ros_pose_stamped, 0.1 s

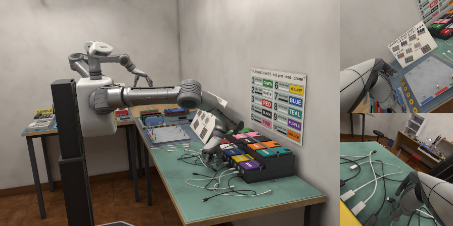R 582 -318 23, 9 -12 -99, -97 -23 -6, 8, tips 17 33 122, 18 68 124, 7 47 80, -11 44 71. L 356 449 333, 0 0 -100, -100 0 0, 104, tips 9 10 133, 25 -112 135, 6 -113 135, -11 -113 131. Base. Camera 86 -1536 633, 22 95 -24, 97 -24 -5
right_pose: {position: {x: 0.5824, y: -0.3184, z: 0.0230}, orientation: {x: 0.780, y: -0.621, z: 0.073, w: 0.017}}
right_gripper: {position: 0.0085}
right_thumb: {thumb_x: 0.0168, thumb_y: 0.0330, thumb_z: 0.1222}
right_index: {index_x: 0.0182, index_y: 0.0684, index_z: 0.1238}
right_middle: {middle_x: 0.0070, middle_y: 0.0470, middle_z: 0.0801}
right_ring: {ring_x: -0.0106, ring_y: 0.0437, ring_z: 0.0714}
left_pose: {position: {x: 0.3557, y: 0.4487, z: 0.3327}, orientation: {x: 0.707, y: -0.707, z: -0.001, w: 0.000}}
left_gripper: {position: 0.1037}
left_thumb: {thumb_x: 0.0088, thumb_y: 0.0099, thumb_z: 0.1331}
left_index: {index_x: 0.0249, index_y: -0.1124, index_z: 0.1348}
left_middle: {middle_x: 0.0065, middle_y: -0.1126, middle_z: 0.1353}
left_ring: {ring_x: -0.0114, ring_y: -0.1132, ring_z: 0.1313}
base: {forward: 0.0000, left: 0.0000, turn_left: 0.000}

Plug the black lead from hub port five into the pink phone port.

right_pose: {position: {x: 0.5838, y: -0.3255, z: 0.0062}, orientation: {x: 0.780, y: -0.621, z: 0.072, w: 0.021}}
right_thumb: {thumb_x: 0.0171, thumb_y: 0.0328, thumb_z: 0.1222}
right_index: {index_x: 0.0185, index_y: 0.0678, index_z: 0.1241}
right_middle: {middle_x: 0.0069, middle_y: 0.0465, middle_z: 0.0797}
right_ring: {ring_x: -0.0106, ring_y: 0.0433, ring_z: 0.0709}
left_pose: {position: {x: 0.3559, y: 0.4485, z: 0.3327}, orientation: {x: 0.707, y: -0.707, z: -0.001, w: 0.001}}
base: {forward: 0.0001, left: 0.0000, turn_left: 0.000}
